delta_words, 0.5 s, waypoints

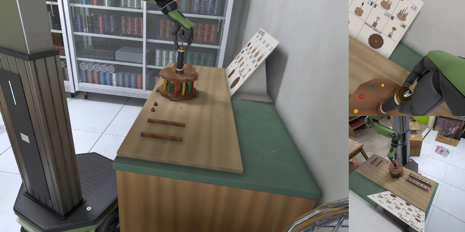R 46 208 983, -3 100 1, 98 3 -19, 13, tips 12 27 124, 18 65 125, 6 45 62, -10 43 56. Base. Camera 1169, 3 48 88, 100 -7 0

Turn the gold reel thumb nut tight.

R left 1 away 1 tipaway 0 open 13t502489500i497512500m500499505r500498505 B500500500
